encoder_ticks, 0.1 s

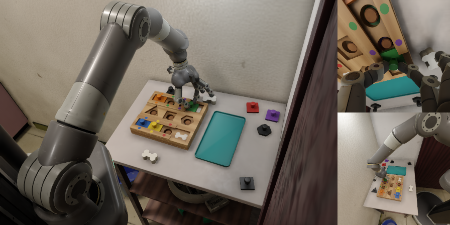R joints -42 59 7 76 -39 64 26, 534 408 65, 6 -23 -97, 96 29 -1, 15, tips 0 -21 175, 30 95 176, 0 17 178, -30 95 176. Torso joints 883. Base. Camera 234 -392 914, 16 67 -72, 93 -36 -12
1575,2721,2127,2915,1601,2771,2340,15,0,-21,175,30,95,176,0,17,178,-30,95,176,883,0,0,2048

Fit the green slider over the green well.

1545,2727,2134,2904,1608,2781,2361,1,0,-7,170,30,95,176,0,-4,168,-30,95,176,883,0,0,2048
